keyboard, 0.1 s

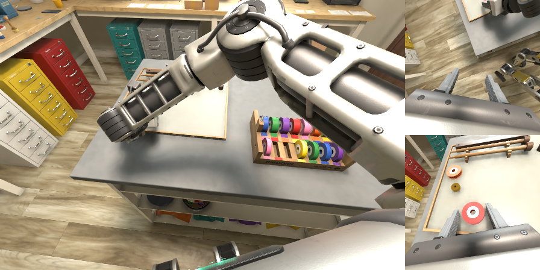R -188 400 386, -8 67 74, 99 0 10, 60. L -389 212 132, 7 94 34, 76 17 -63, 61. Base. Head -14 52. Camera 429, 0 79 62, 100 0 0

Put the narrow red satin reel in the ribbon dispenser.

R> s1
